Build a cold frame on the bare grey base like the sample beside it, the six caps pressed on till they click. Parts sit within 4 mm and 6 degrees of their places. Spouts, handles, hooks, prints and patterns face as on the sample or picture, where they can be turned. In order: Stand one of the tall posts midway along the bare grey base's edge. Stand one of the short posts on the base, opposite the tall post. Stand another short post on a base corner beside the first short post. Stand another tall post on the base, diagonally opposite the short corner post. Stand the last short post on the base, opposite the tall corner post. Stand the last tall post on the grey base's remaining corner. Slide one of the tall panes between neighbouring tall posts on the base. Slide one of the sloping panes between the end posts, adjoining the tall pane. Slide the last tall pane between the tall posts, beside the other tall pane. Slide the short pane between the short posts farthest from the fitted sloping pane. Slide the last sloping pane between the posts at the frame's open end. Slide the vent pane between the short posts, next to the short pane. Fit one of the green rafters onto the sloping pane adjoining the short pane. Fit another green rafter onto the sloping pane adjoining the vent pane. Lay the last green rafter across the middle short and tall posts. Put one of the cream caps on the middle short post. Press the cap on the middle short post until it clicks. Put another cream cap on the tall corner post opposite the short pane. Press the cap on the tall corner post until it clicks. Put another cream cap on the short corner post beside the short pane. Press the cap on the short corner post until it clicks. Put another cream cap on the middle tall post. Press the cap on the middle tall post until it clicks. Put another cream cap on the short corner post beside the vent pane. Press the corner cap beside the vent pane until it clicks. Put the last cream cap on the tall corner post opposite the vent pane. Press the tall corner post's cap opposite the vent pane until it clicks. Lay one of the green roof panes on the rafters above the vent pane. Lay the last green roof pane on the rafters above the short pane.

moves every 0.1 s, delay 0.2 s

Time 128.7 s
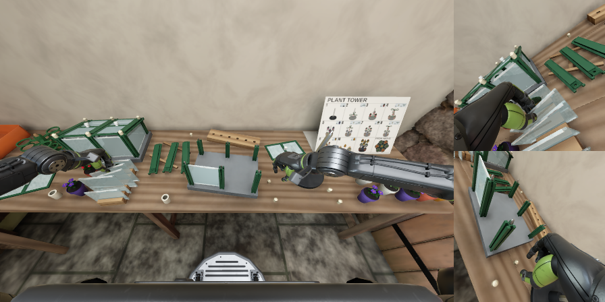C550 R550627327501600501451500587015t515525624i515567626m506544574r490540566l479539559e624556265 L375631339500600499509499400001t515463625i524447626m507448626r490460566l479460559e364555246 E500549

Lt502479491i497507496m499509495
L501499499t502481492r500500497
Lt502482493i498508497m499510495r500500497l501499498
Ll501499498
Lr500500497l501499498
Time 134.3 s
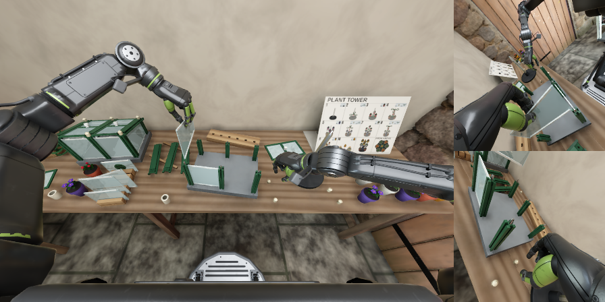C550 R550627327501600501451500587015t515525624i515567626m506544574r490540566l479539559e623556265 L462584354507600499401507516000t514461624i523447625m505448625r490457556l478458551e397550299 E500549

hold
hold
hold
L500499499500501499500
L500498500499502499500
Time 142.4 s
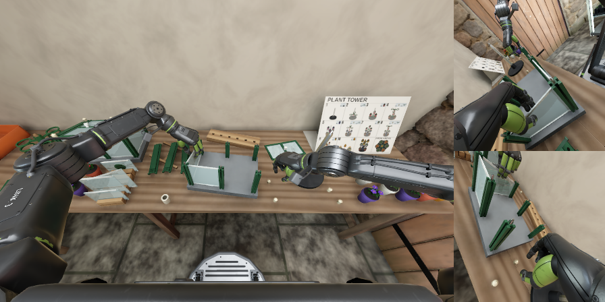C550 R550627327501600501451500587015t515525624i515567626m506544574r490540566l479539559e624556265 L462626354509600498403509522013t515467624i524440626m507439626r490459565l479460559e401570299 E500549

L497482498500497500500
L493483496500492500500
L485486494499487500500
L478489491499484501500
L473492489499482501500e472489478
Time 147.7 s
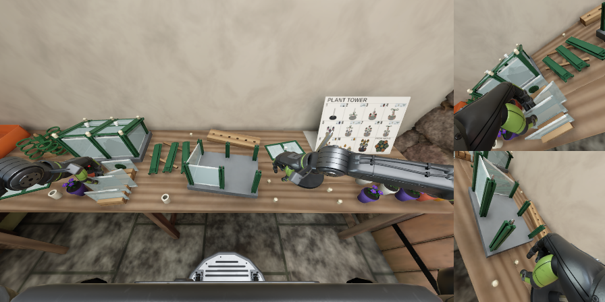C550 R550627327501600501451500587015t515525624i515567626m506544574r490540566l479539559e624556265 L375626324500600499510499400013t515467624i524440626m507439626r490460566l479461560e363551230 E500549

Lt500494500i500506500m500506500
Lt500494500m500505500
Lt500498500i500503500m500502500
Lt501492496i498504497m499503497r500500499l500500499
Lt502485493i498507496m499506495r500500497l501500497
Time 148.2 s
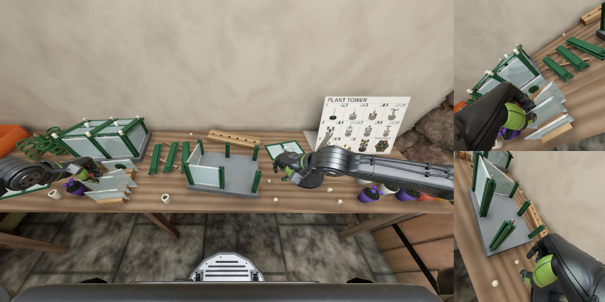C550 R550627327501600501451500587015t515525624i515567626m506544574r490540566l479539559e624556265 L375626324500600499510499400000t515462625i524447626m507447626r490460566l479461560e363551230 E500549

Lt503479491i497509495m499508495
Lr500500497l501499497
Lt502482493r500500497l501499497
Lr500500497
Lr500500497l500500498
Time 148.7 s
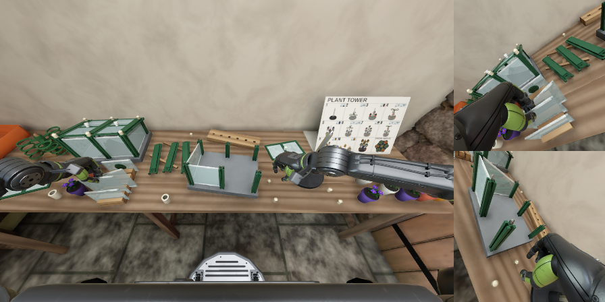C550 R550627327501600501451500587015t515525624i515567626m506544574r490540566l479539559e624556265 L375626324500600498510498400000t515461624i523448625m506448625r490460563l479461556e363551230 E500549

Lr500500497l500500498
hold
R501499499500499500500 L501495499r500499498l500499498
R501499499500496500500 L501490499
R501499499500492500500 L501485499
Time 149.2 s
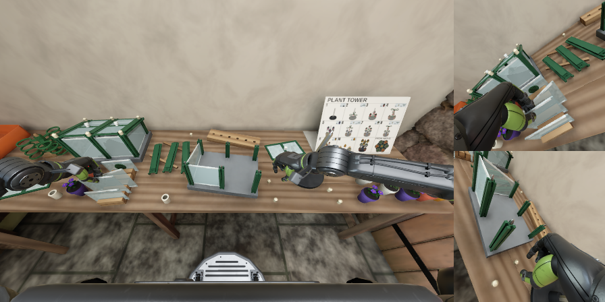C550 R550627327501600501451500587015t515525624i515567626m506544574r490540566l479539559e624556265 L375626324500600498510498400000t514461624i523448625m506448625r490460559l479460553e363551230 E500549

R501499499500488500500 L501481499r499499499l500499499
R501500498500485500500 L500477499
R501499499500484500500 L500475498
R500498499500487501500 L501469499501501500500r500499499
R500499499500491501500 L501459499501502500500
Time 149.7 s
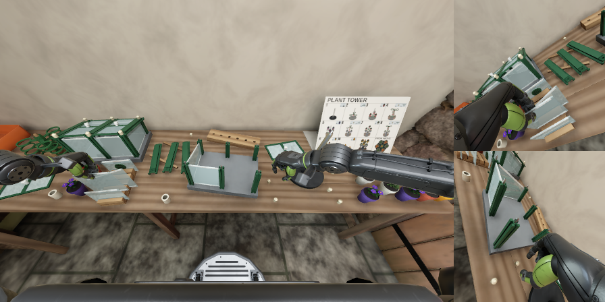C550 R550627327501600501434500575015t515525624i515567626m506544574r490540566l479539559e624554265 L375616324500600499510499400000t514461624i523448625m506448625r490459557l478458551e363549227 E500549

R501499499500495500500 L503451499501502500500
R501499499 L507448499500502500500e499503497
L515451499500503500500
L526456500501503500500
L536465500501503500500
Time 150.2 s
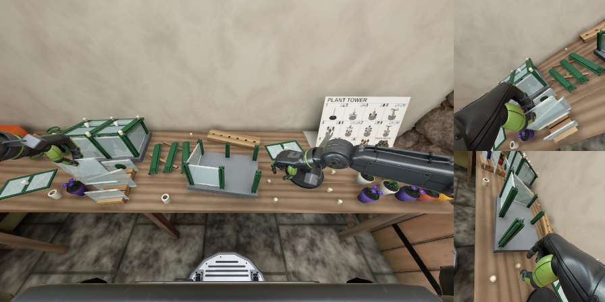C550 R550627327501600500426500567015t515525624i515567626m506544574r490540566l479539559e624554265 L377593324500600500506500400000t514460624i523448625m506447625r490458556l478458551e363550226 E500549

L545475500501503500500
L550485500500502499500
L552491501500502499500
L553494501501502500500
L553496501501502500500
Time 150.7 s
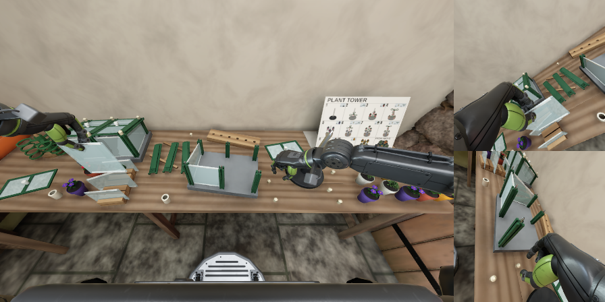C550 R550627327501600500426500567015t515525624i515567626m506544574r490540566l479539559e624554265 L399579324501600501501501400000t514460624i523448625m506447625r490458556l478458551e363550236 E500549

L553496500500503500500
L552495500500503500500e509498543
L552496500501502499500e512496545
L553496500501502499500
L553496500500503500500
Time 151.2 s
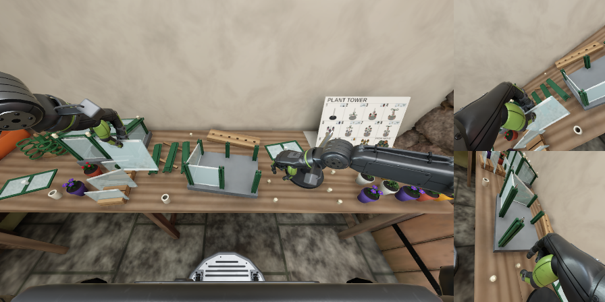C550 R550627327501600500426500567015t515525624i515567626m506544574r490540566l479539559e624554265 L428577325500600503497503400000t514460624i523448625m506447625r490458556l478458551e367550259 E500549

L552495500
L552496500501502500500
L552496500501502500500e535491547
L552495500501502500500e540489544
L552496500501503500500e544490540
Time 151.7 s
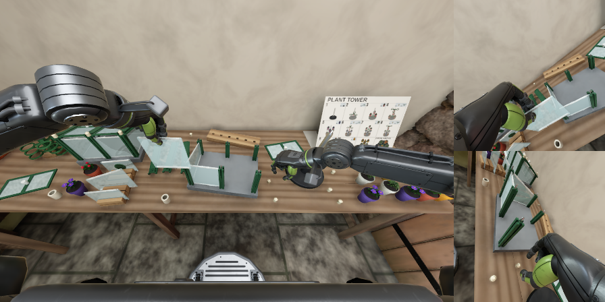C550 R550627327501600500426500567015t515525624i515567626m506544574r490540566l479539559e624553265 L457575325501600504492504400000t514460624i523448625m506447625r490458556l478458551e384546287 E500549

L551496500
L551496500501502499500
L551496499501503499500
L551497499
L549499500501502500500e548493517
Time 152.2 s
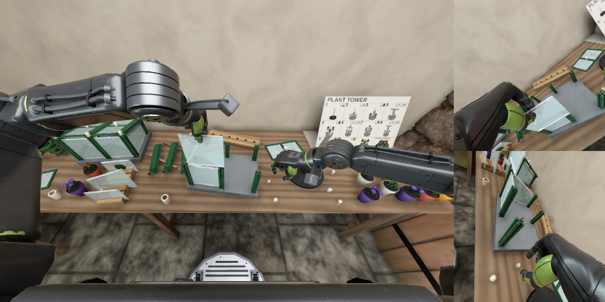C550 R550627327500600500426500567015t515525624i515567626m506544574r490540566l479539559e623554265 L486574325501600505488505401000t514460624i523448625m506447625r490458556l478458551e410542305 E500549

L544503500501503500500e543494511
L534506499
L519508499
L507506499501501499500
hold
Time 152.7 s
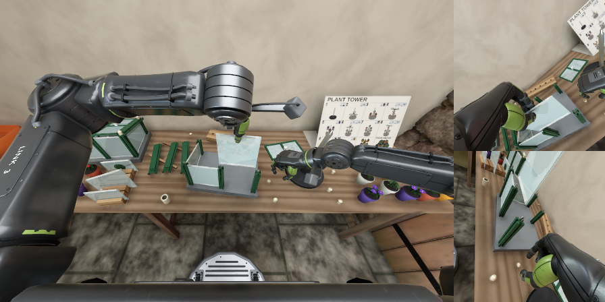C550 R549627327500600500426500567015t515525624i515567626m506544574r490540566l479539559e623553265 L509575325500600506485506401000t514460624i523448625m506447625r490458556l478458551e430540311 E500549

hold
hold
L499499499
hold
hold
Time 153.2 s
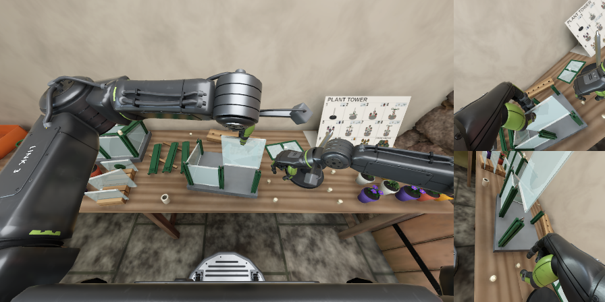C550 R550626327500600500426500567015t515525624i515567626m506544574r490540566l479539559e623553265 L510577325501600506484507402000t514460624i523448625m506447625r490458556l478458551e430540311 E500549

R498499499 L497500499
hold
R498499498 L498499499
hold
hold
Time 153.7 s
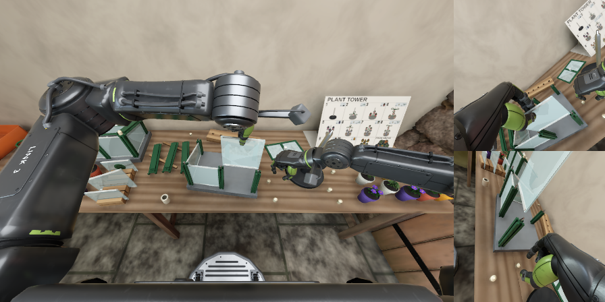C550 R549627327500600500426500567015t515525624i515567626m506544574r490540566l479539559e623554265 L510577325501600506484506402000t514460624i523448625m506447625r490458556l478458551e430541311 E500549

hold
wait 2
L499501500499499501500
L499504502499499502500e502495500
L500507501499500502500e502491499
L500508500e501494499
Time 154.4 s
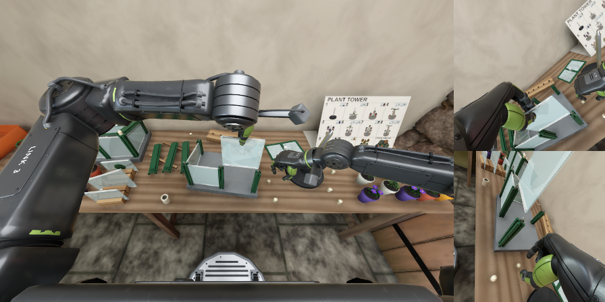C550 R549627326500600500426500567015t515525624i515567626m506544574r490540566l479539559e623553265 L510578326500600505485505401000t514460624i523448625m506447625r490458556l478458551e430540311 E500549

L499508499e501501500
L499507499500499500500e501503501
L499506499
L499505499
L499505499
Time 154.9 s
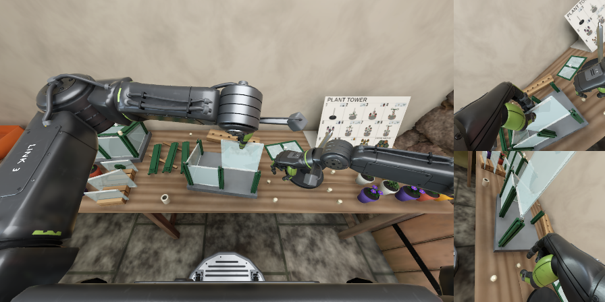C550 R549627326500600500426500567015t515525624i515567626m506544574r490540566l479539559e623554265 L510583326498600505485504401000t514460624i523448625m506447625r490458556l478458551e431540311 E500549

L499504499
hold
hold
hold
L498505499
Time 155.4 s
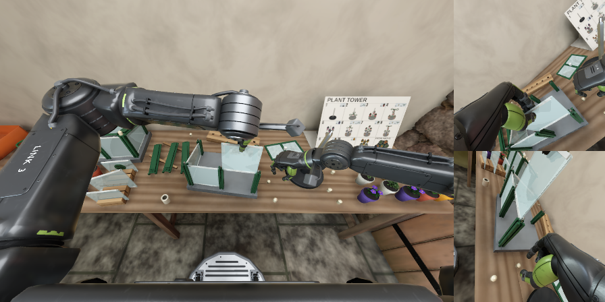C550 R549627326500600500426500567015t515525624i515567626m506544574r490540566l479539559e623554265 L510586326498600505485504401000t514460624i523448625m506447625r490458556l478458551e431541311 E500549

L498512499
L499519499
L499523498
L499525498
L499525499
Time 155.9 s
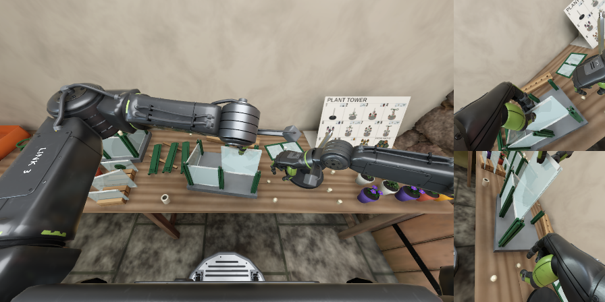C550 R549627326500600500426500567015t515525624i515567626m506544574r490540566l479539559e623554265 L510592326498600505485504401000t514460624i523448625m506447625r490458556l478458551e430546312 E500549

L499525499e500513501
L499525499e501511501
L499525499t502483494r500499499
L499525498
L499523499
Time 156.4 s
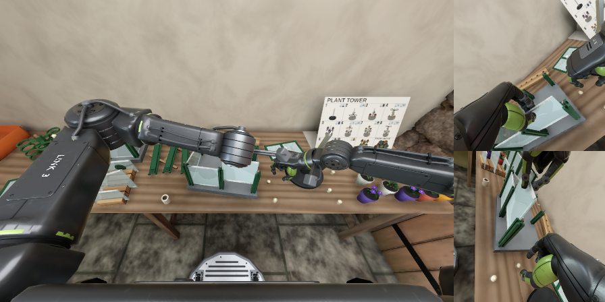C550 R549627326500600500426500567015t515525624i515567626m506544574r490540566l479539559e623554265 L510607326498600505485504401000t514460624i523448625m506447625r490458556l478458551e431553312 E500549

L499523499
L499518499
L499512499
L499508499
L499505499
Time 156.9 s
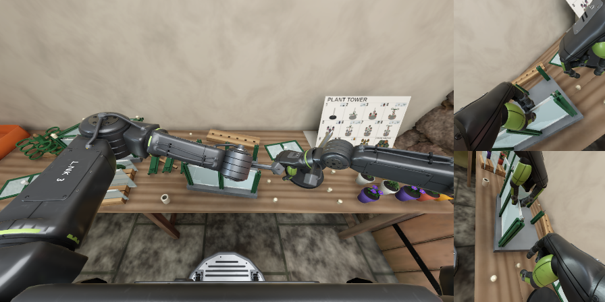C550 R549627326500600500426500567015t515525624i515567626m506544574r490540566l479539559e623554265 L510619326498600505485504401000t514460624i523448625m506447625r490457556l478458551e431561312 E500549

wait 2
Lt501491497i499505498m499504498
L499500499t500499500i500501500m500501500
Lt500502500i500498500m500498500
Lt500504500i500496500m500496500
Lt500506500i500493500m500493500r500501502l500501501
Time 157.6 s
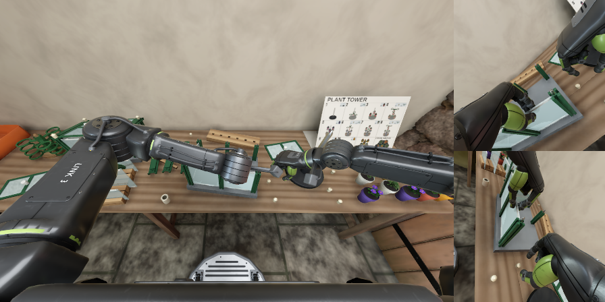C550 R549627327500600500426500567015t515525624i515567626m506544574r490540566l479539559e623554265 L510621326499600505485505401000t514462624i523447626m506446625r490457556l478458551e431561312 E500549

Lt501505500i500493500m500494500r500503503l501503503
Lt501502500i500496500r500502506l501502505
Lm500499500r500501504l500501504
Lr500500503
Lr500500502l500500502
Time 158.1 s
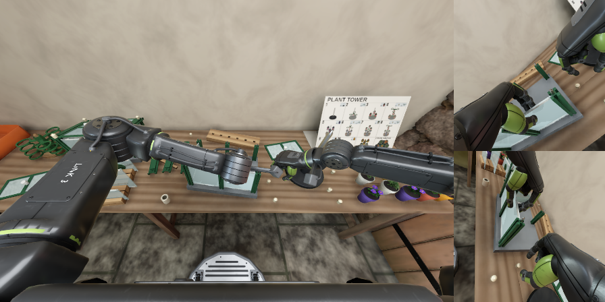C550 R549627326500600500426500567015t515525624i515567626m506544574r490540566l479539559e623554265 L510621326498600505485504401013t515467624i523440625m506439625r490460561l479461555e431562312 E500549

Lr500500502
Lr500500502l501500502
Lr500500502
Lr500500502l500500502
L499495499r500500502
L499488499l500500501e500491501
L498479499e500486501
L497471499500499500500e498483501
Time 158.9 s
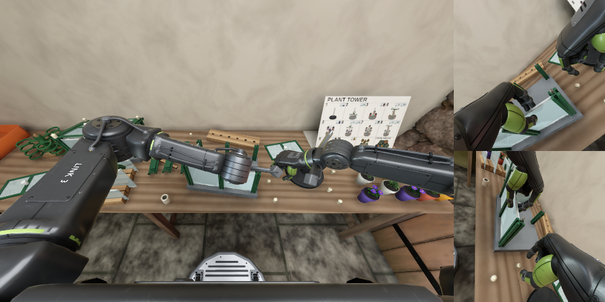C550 R549627326500600500426500567015t515525624i515567626m506544574r490540566l479539559e623554265 L510620326498600504485504401012t515467624i523440625m506440625r490460565l478461559e431560312 E500549

L489467498500498500500e489481500
Re499498502 L477464497500498499500e478481497
Re499496503 L463472496499497499500e465485492
L452485495499497500500e455491487
L447499495499497500500e450501482
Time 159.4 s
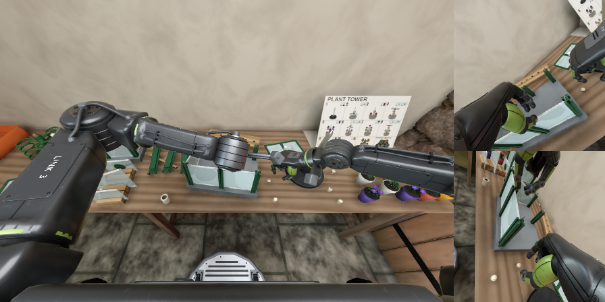C550 R549627326500600500426500567015t515525624i515567626m506544574r490540566l479539559e623553265 L503604325499600505488505401012t515467624i523440625m506440625r490460566l478461559e421550310 E500549

L447505495499497500500e450502477
L446510495
L447510494500498500500
L447509494500497500500
L447510494499497500500
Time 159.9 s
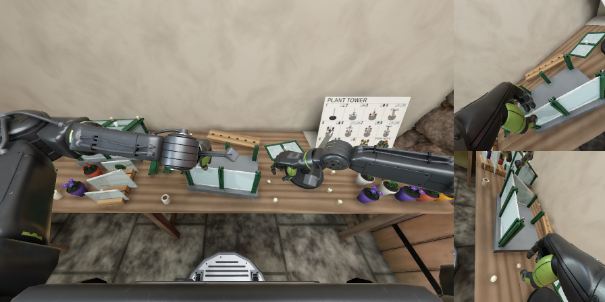C550 R550627326500600500426500567015t515525624i515567626m506544574r490540566l479539559e623553265 L474605323499600503493503400012t515466624i523440625m506440625r490460566l478461559e393552296 E500549

L447510495499498500500e457500450
L447510495499498500500
L447509495500498500500
L447509495500497500500
L447509495499497500500
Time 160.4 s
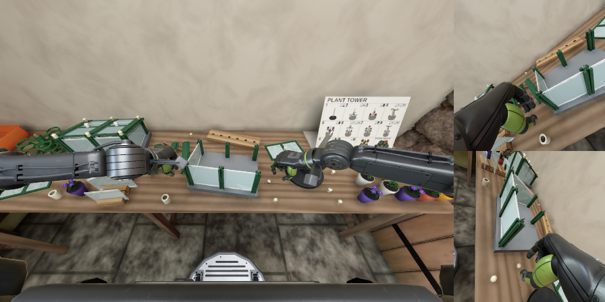C550 R550627327500600500426500567015t515525624i515567626m506544574r490540566l479539559e624553265 L446611321499600502498502400012t515466624i523440625m506440625r490460566l478461559e370554268 E500549

L446510495499498500500
L447510494500498500500
L448509494500497500500
L448509495499497500500
L448509495
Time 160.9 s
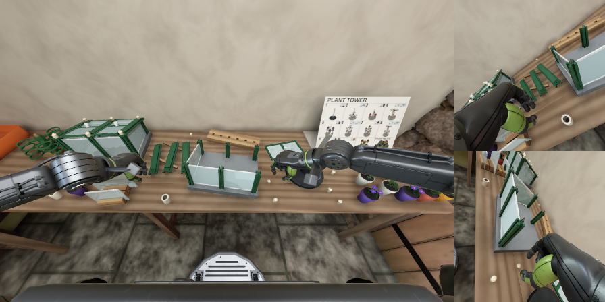C550 R550627327501600500426500567015t515525624i515567626m506544574r490540566l479539559e624553266 L416617319500600501502501400012t515466624i523440625m506440625r490460566l478461559e363553239 E500549

L448510495500498500500e501499471
L447510495500497500500e501500475
L451512495500497500500e501499483
L456514495500497500500e500498490
L468515496e500500497
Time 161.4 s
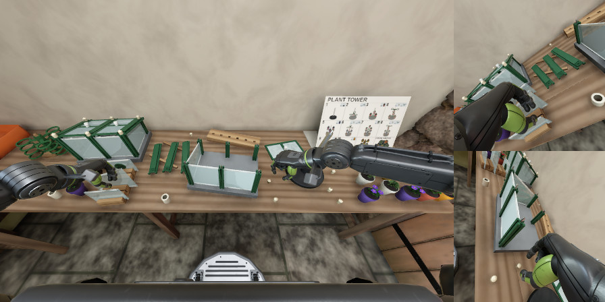C550 R550626327501600500426500567015t515525624i515567626m506544574r490540566l479539559e624552266 L387622318500600500507500400012t515466624i523440625m506440625r490460566l478461559e363551224 E500549

L482513498500499501500
L493508499
hold
L501499499
hold
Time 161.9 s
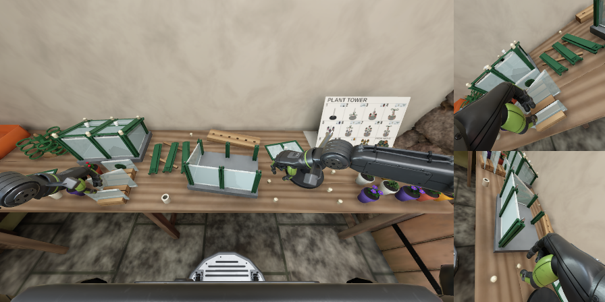C550 R550627327501600500426500567015t515525624i515567626m506544574r490540566l479539559e624553266 L375630317500600499509499400012t515466624i523440625m506440625r490460566l478461559e364552224 E500549

hold
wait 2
L502499500
L503499500
hold
L501498499
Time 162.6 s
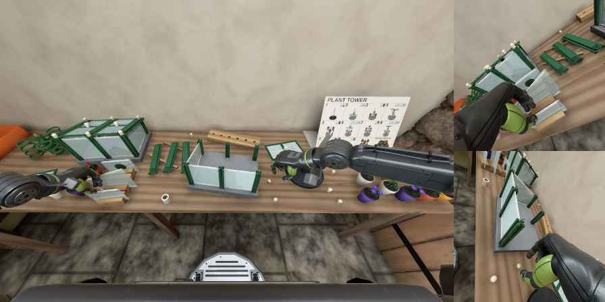C550 R550627327501600500426500567015t515525624i515567626m506544574r490540566l479539559e624553266 L376630317500600499509499400012t515466624i523440625m506440625r490460566l478461559e363552224 E500549

hold
hold
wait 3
L500505499
L501511500
L501515500
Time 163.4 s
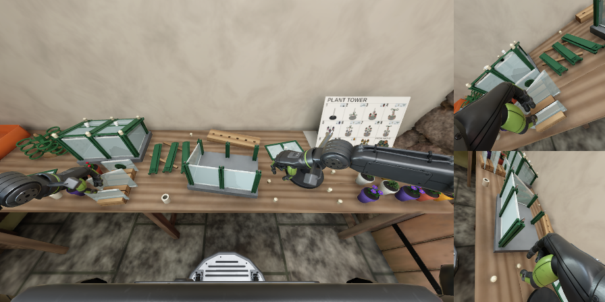C550 R550627327501600500426500567015t515525624i515567626m506544574r490540566l479539559e624553266 L376630317500600500509500400012t515466624i523440625m506440625r490460566l478461559e363552224 E500549

L501516500
L500513499
L501509499
hold
L501500499499500500500
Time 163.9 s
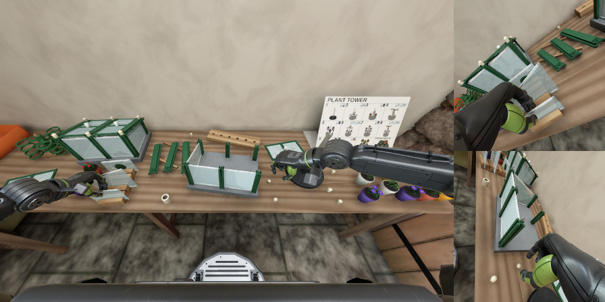C550 R550627327501600500426500567015t515525624i515567626m506544574r490540566l479539559e624553266 L376638317500600499509499400012t515466624i523440625m506440625r490460566l478461559e363552228 E500549

hold
L500499499
Lt500496500i500505500m500505500
hold
Lt500496500i500505500m500505500
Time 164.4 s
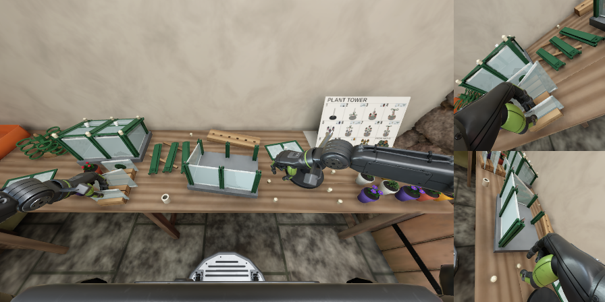C550 R550627327501600500426500567015t515525624i515567626m506544574r490540566l479539559e624553266 L376639317500600499509499400011t515466624i523440625m506440625r490460566l478461559e363552229 E500549

Lt500496500i500505500m500505500
Lt500496500i500505500m500505500
Lt500498500
Lt501493497i499503498m500502498r500500499
Lt502485494i498506497m499505496r500500497l501500497
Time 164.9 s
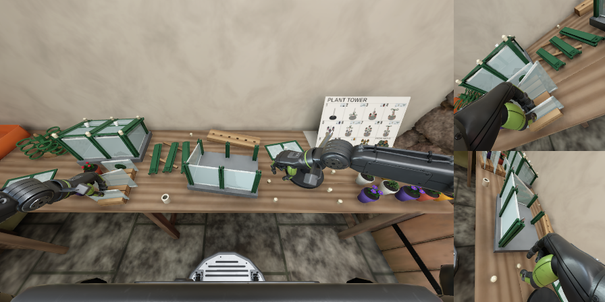C550 R550627327501600500426500567015t515525624i515567626m506544574r490540566l479539559e624553266 L376639317500600499509499400000t515462625i524447626m506447626r490460566l478461559e363552229 E500549

Lt502479491i498508496m499507495
Lt502482492r500500497
Lt502482493i498509496m499509496r500500497l501500498
Lt502483493l501500498
Lr500500497l500500498
L501497499r500500497l500500498
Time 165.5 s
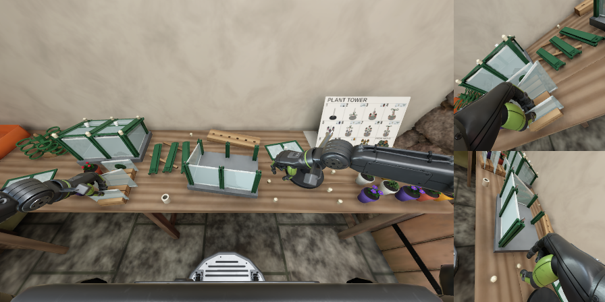C550 R550627327501600500426500567015t515525624i515567626m506544574r490540566l479539559e624553266 L376639317500600499509499400000t515460624i523447625m506447625r490460561l479461556e363552229 E500549

L501493499
L501488499r500499498l500499498
L501483499
L501479499
L501476499r499499498l500499499
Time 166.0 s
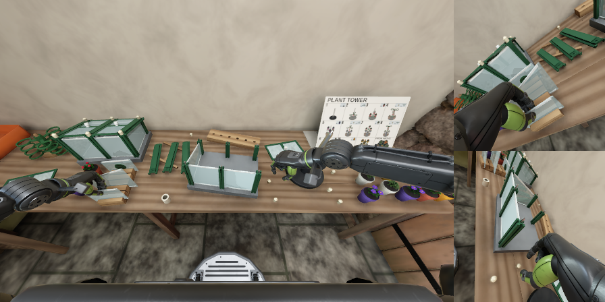C550 R550627327501600500426500567015t515525624i515567626m506544574r490540566l479539559e624553266 L376636317500600499509499400000t515460624i523447625m505447625r491459558l479460553e363552226 E500549

L500474499
L500465499501501500500
L501455499r500498499l500499499e502500485
L502450499500502500500e502504488
L503448500500502500500
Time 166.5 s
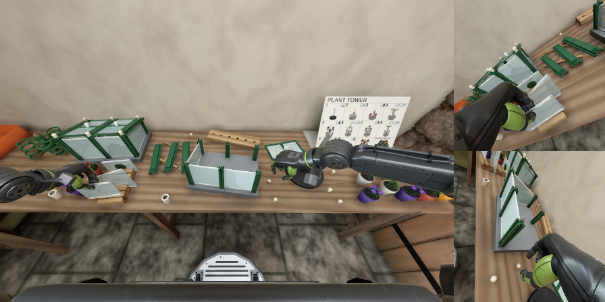C550 R550627327501600500426500567015t515525624i515567626m506544574r490540566l479539559e624553266 L376620317500600499509499400000t515460624i523447625m505447625r490458556l478459551e364551220 E500549

L510449502501502499500
L518453506501502499500
L530463511500503500500
L539474515500503500500
L545486517501502500500
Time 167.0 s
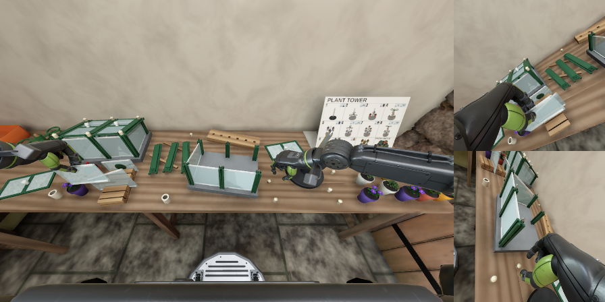C550 R550627327501600500426500567015t515525624i515567626m506544574r490540566l479539559e624553266 L381594319501600501505501400000t515460624i523447625m505447625r490457556l478458551e364552222 E500549

L548495518501502500500
L549500518501502500500
L549502518501502500500
L548503518501502500500
L548502518501502500500
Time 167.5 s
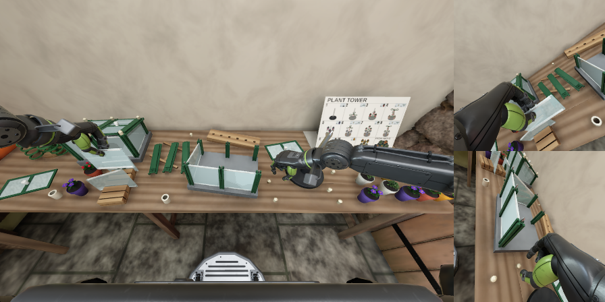C550 R550627327501600500426500567015t515525624i515567626m506544574r490540566l479539559e624553266 L407590328500600502500502400000t515460624i523447625m505447625r490457556l478458551e363551243 E500549

Re501500500 L548502517501502500500e512498549
L549502517501502500500e516496548
L548502518501502500500
L548503517500502500500t501483493
L548502517501502499500
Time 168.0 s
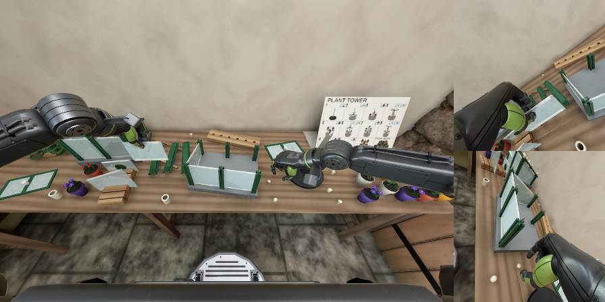C550 R550627327501600500426500567015t515525624i515567626m506544574r490540566l479539559e624553265 L433592338500600503496503400000t515460624i523447625m505447625r490457556l478458551e371551269 E500549

L548502518501502499500
L548502517501502500500
L548502517501502500500e537497538
L547503517501502500500
L547502517501502500500
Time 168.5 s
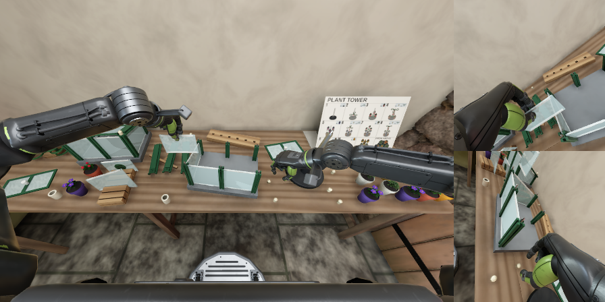C550 R550627326501600500426500567015t515525624i515567626m506544574r490540566l479539559e624553265 L460594348501600504493504400000t515460623i523447625m505447625r490457556l478458551e389551293 E500549

L547502517501502500500
L547502518501502500500
L547503518501502500500
L547503517e544501518
L547503517501502499500e546499515
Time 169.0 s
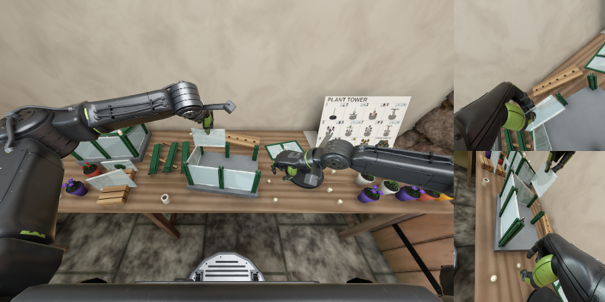C550 R549627326500600500426500567015t515525624i515567626m506544574r490540566l479539559e623553265 L487596358500600504489504401000t515460623i523447625m505447625r490457556l478458551e413552307 E500549

L545503517502502499500e545501511
L541507515502502500500e543503508
L535510513501502500500e540507505
L523510509e527508502
L510508504501501499500
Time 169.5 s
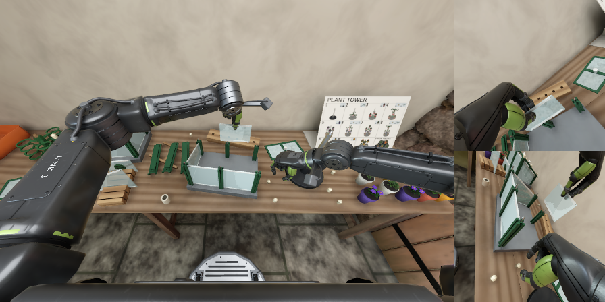C550 R549627326500600500426500567015t515525624i515567626m506544574r490540566l479539559e623553265 L512599367500600505485505401000t515460623i523447625m505447625r490457556l478458551e437553312 E500549

L501506501
L499501499501500500500
hold
hold
L499498499
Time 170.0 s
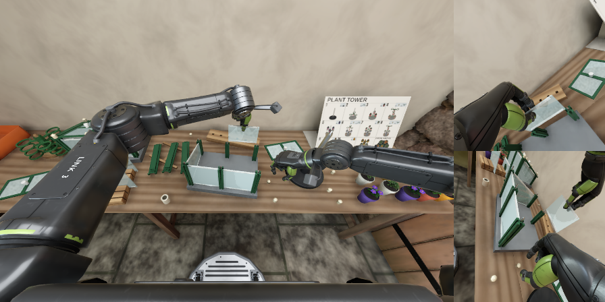C550 R549627326500600500426500567015t515525624i515567626m506544574r490540566l479539559e623553265 L517603369501600506485506401000t515460623i523447625m505447625r490457556l478458551e440555312 E500549

hold
L497498499
L496498499
hold
hold
